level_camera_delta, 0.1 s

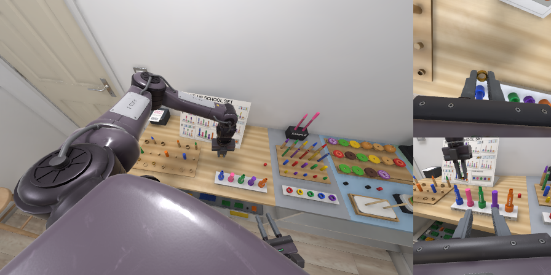R 223 626 74, -17 22 96, 99 0 17, 33. L 80 656 377, 0 100 -1, 100 0 -2, 18. Base. Head 34 53. Camera 769, 0 80 60, 100 0 0

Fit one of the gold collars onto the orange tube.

R500500500 L549490476500500500482 B500500500
